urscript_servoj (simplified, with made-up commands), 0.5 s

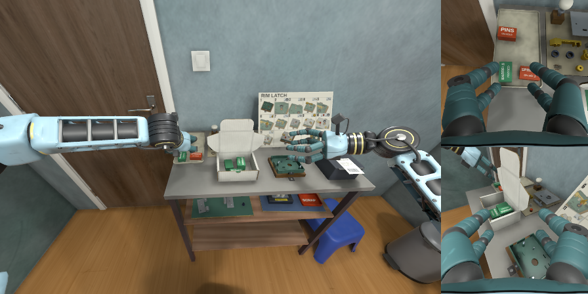R joints 45 53 -26 95 -64 66 -139, 551 -175 143, 31 89 -34, 95 -32 1, 69, tips 19 -43 131, 19 42 131, -19 43 131, -19 -42 131. L joints 121 50 -117 116 -117 69 -5, 567 209 87, 67 12 -73, 21 -98 3, 42, tips 19 29 131, 19 -29 131, -19 -30 131, -19 29 131. Torso joints 451. Base. Camera 139 11 429, 79 10 -61, 13 -99 0
right: servoj([0.7893, 0.9301, -0.4467, 1.6588, -1.1136, 1.1560, -2.4307])
right: rq_move(98)
right: set_thumb([0.019, -0.043, 0.131])
right: set_index([0.019, 0.042, 0.131])
right: set_middle([-0.019, 0.043, 0.131])
right: set_ring([-0.019, -0.042, 0.131])
left: servoj([2.1162, 0.8729, -2.0363, 2.0311, -2.0379, 1.2122, -0.0874])
left: rq_move(159)
left: set_thumb([0.019, 0.029, 0.131])
left: set_index([0.019, -0.029, 0.131])
left: set_middle([-0.019, -0.030, 0.131])
left: set_ring([-0.019, 0.029, 0.131])
set_torso([0.451])
set_base([0.000, 0.000, 0.0000])

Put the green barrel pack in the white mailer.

right: servoj([0.7894, 0.9305, -0.4466, 1.6596, -1.1135, 1.1561, -2.4303])
right: rq_move(97)
right: set_index([0.019, 0.043, 0.131])
right: set_middle([-0.019, 0.043, 0.130])
right: set_ring([-0.019, -0.043, 0.131])
left: servoj([2.0812, 0.8807, -2.0527, 1.9187, -2.0206, 1.1669, -0.1992])
left: rq_move(158)
left: set_middle([-0.019, -0.029, 0.130])
set_base([0.000, 0.000, 0.0001])
